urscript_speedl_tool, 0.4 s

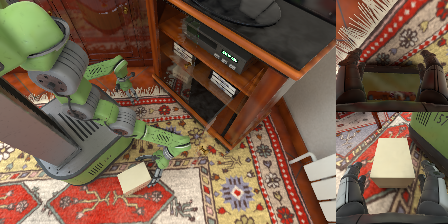R -134 953 205, -75 53 -41, -48 0 88, 126, tips 18 -74 147, 18 74 147, -18 74 147, -18 -74 147. L -274 914 664, -4 100 -4, 76 0 -65, 126, tips 18 74 147, 18 -74 147, -18 -74 147, -18 74 147. Camera 1067, -2 86 51, 100 2 0

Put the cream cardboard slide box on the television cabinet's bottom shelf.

speedl(in_tool([-0.026, 0.003, 0.060, -0.04, 0.18, 0.03]), a=5) # right
rq_move(0) # right
set_thumb([0.000, 0.000, 0.000]) # right
set_index([0.000, 0.000, 0.000]) # right
set_middle([0.000, 0.000, 0.000]) # right
set_ring([0.000, 0.000, 0.000]) # right
speedl(in_tool([0.000, 0.000, 0.000, 0.00, 0.00, 0.00]), a=5) # left
rq_move(0) # left
set_thumb([0.000, 0.000, 0.000]) # left
set_index([0.000, 0.000, 0.000]) # left
set_middle([0.000, 0.000, 0.000]) # left
set_ring([0.000, 0.000, 0.000]) # left
